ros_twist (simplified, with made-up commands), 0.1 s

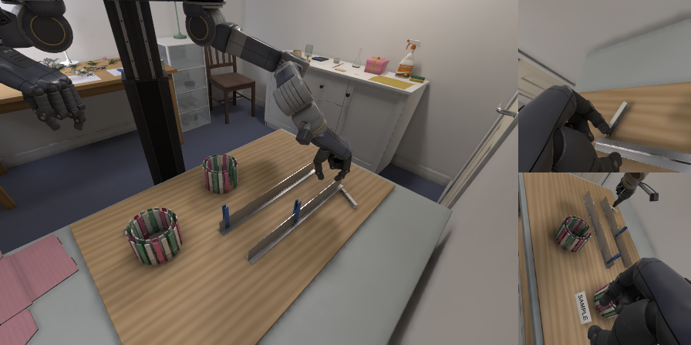R 404 -168 250, 0 0 -100, 36 93 0, 14, tips 15 26 124, 15 68 125, 7 44 74, -10 41 66, -21 39 59. L 588 375 90, -2 7 -100, -55 -84 -4, 14, tips 16 -26 124, 15 -67 125, 7 -43 74, -10 -40 66, -21 -39 60. Base. Camera 942 -14 473, -70 36 -61, 42 90 4

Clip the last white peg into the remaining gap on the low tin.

right_twist: {linear: {x: 0.000, y: 0.000, z: 0.000}, angular: {x: 0.00, y: 0.00, z: 0.00}}
right_gripper: {position: 0.015}
right_thumb: {thumb_x: 0.000, thumb_y: 0.000, thumb_z: 0.000}
right_index: {index_x: 0.000, index_y: 0.000, index_z: 0.000}
right_middle: {middle_x: 0.000, middle_y: 0.000, middle_z: 0.000}
right_ring: {ring_x: 0.000, ring_y: 0.000, ring_z: 0.000}
right_little: {little_x: 0.000, little_y: 0.000, little_z: 0.000}
left_twist: {linear: {x: 0.062, y: 0.117, z: -0.015}, angular: {x: -0.06, y: 0.01, z: 0.75}}
left_gripper: {position: 0.014}
left_thumb: {thumb_x: 0.000, thumb_y: 0.000, thumb_z: 0.000}
left_index: {index_x: 0.000, index_y: 0.000, index_z: 0.000}
left_middle: {middle_x: 0.000, middle_y: 0.000, middle_z: 0.000}
left_ring: {ring_x: 0.000, ring_y: 0.000, ring_z: 0.000}
left_little: {little_x: 0.000, little_y: 0.000, little_z: 0.000}
cmd_vel: {linear: {x: 0.000, y: 0.000}, angular: {z: 0.00}}
